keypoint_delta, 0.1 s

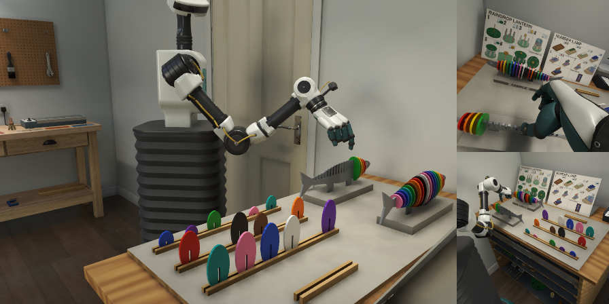R 378 235 1160, 30 94 14, 44 -1 -90, 36, tips 15 12 124, 15 82 125, 6 44 74, -10 40 65, -21 39 59. Base. Camera 439, 0 22 98, 100 1 0

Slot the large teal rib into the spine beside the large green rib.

R453504441515493510502500495t500500500i500500500m500500500r500501501l500500500 B500500500
